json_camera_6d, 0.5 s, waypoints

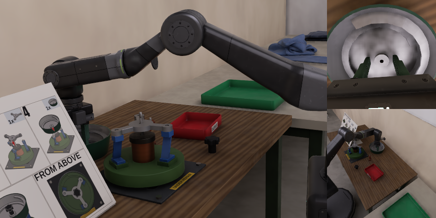R -252 110 1301, 5 96 27, 73 -22 65, 54. Base. Camera 465, -6 -96 -27
{"arm": {"position": [-0.252, 0.110, 1.301], "rotation": [-0.681, -0.165, 0.713, 0.730, -0.223, 0.646], "gripper": 0.054}, "base": [0.000, 0.000, 0.000]}

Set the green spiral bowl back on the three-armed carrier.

{"arm": {"position": [-0.253, 0.104, 1.299], "rotation": [-0.681, -0.168, 0.713, 0.730, -0.222, 0.646], "gripper": 0.000}, "base": [0.000, 0.000, 0.000]}
